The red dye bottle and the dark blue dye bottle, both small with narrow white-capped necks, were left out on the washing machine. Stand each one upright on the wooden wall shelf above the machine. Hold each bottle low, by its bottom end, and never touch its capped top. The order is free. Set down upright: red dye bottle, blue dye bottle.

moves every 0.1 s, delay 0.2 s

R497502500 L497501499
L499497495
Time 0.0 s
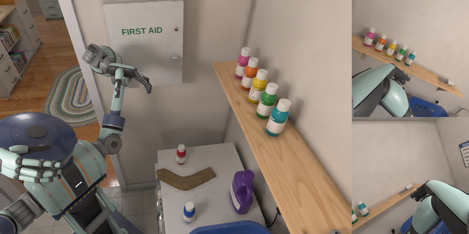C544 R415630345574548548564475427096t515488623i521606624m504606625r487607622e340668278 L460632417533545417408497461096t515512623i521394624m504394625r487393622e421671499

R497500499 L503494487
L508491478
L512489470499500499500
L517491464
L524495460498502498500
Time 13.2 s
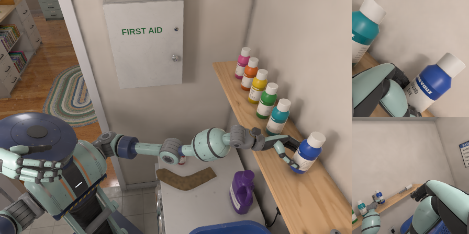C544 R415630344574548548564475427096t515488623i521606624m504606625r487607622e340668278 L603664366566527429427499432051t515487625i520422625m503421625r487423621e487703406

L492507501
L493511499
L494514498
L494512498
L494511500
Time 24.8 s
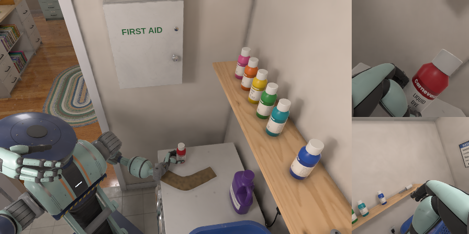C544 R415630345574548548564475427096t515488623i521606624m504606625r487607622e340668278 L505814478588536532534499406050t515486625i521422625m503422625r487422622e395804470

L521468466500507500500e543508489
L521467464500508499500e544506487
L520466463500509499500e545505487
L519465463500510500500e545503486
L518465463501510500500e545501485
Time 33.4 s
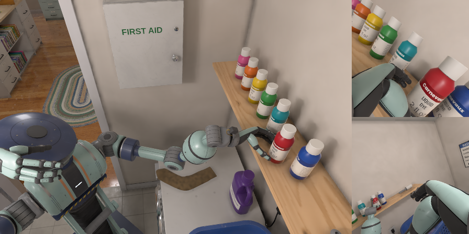C544 R415630344574548548564475427096t515488623i521606624m504606625r487607622e340668278 L581669384580536452449500414082t515502624i521405626m504405625r487404622e492723410

L452495511e503512509
Re516497504 L452496507e502510508
L457498504
L464497502
L473499500
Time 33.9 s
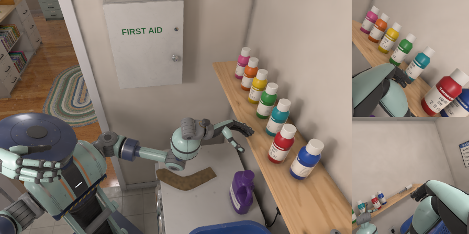C544 R415630344574548548564475427096t515488623i521606624m504606625r487607622e340668278 L558667390580535452449500414082t515502624i521405626m504405625r488404622e493728412

L480499500
L488499500
hold
hold
hold
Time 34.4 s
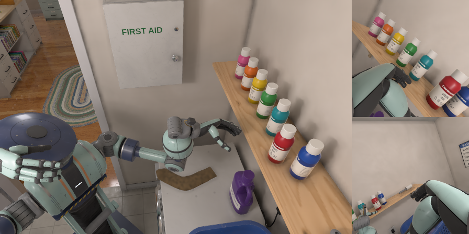C544 R415630344574548548564475427096t515488623i521606624m504606625r487607622e340668278 L550666390580536452449500414082t515502624i521405626m504405625r488404622e493728411

hold
hold
hold
hold
hold
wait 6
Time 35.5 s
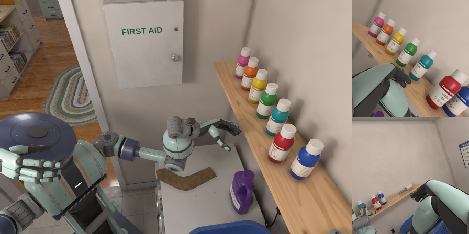C544 R415630344574548548564475427096t515488623i521606624m504606625r487607622e340668278 L550666390580536452449500414082t515502624i521405626m504405625r488404622e493728411

hold
hold
hold
hold
hold
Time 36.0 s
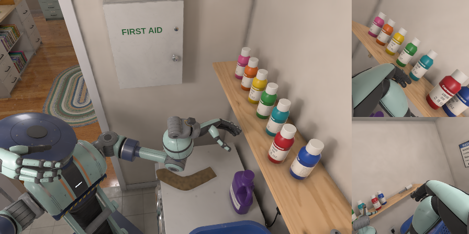C544 R415630344574548548564475427096t515488623i521606624m504606625r487607622e340668278 L550666390580536452449500414082t515502624i521405626m504405625r488404622e493728411

done
